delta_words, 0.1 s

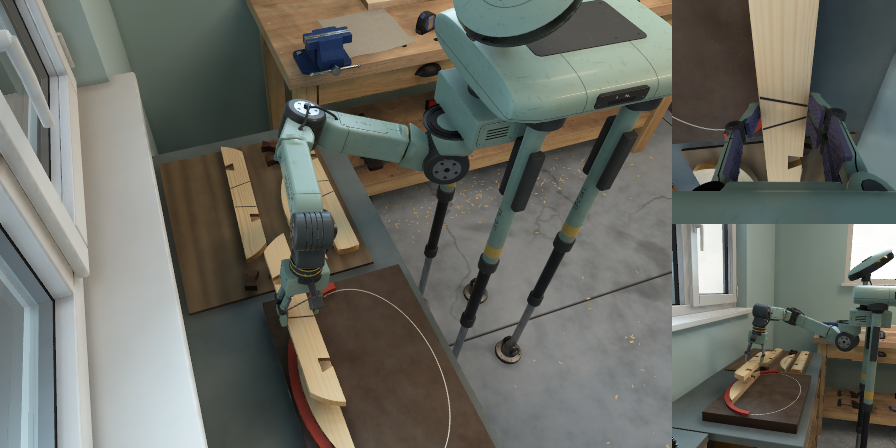R -72 976 604, -13 99 -4, -94 -14 -32, 58. Base. Camera 1097, 0 76 65, 100 -1 0

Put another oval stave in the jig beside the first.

R right 42 up 1 near 42 tipaway 0 close 11 B500500500
